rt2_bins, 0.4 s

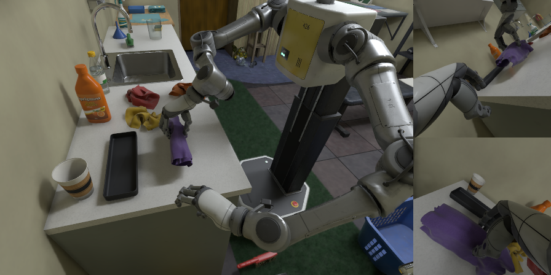R 662 166 1008, 12 1 -99, 99 -2 12, 39, tips 12 11 134, 26 67 136, 7 66 136, -12 64 132. L 657 433 957, 43 -44 -79, -55 57 -62, 50, tips 13 -18 134, 25 -84 136, 7 -83 135, -11 -84 131. Base. Camera 727 755 1505, -23 -72 -66, -96 28 3

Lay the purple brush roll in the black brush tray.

0 127 128 129 128 128 128 196 128 128 128 128 128 128 128 128 128 128 128 128 126 128 129 128 128 128 133 128 128 128 128 128 128 128 128 128 128 128 128 143 131 128
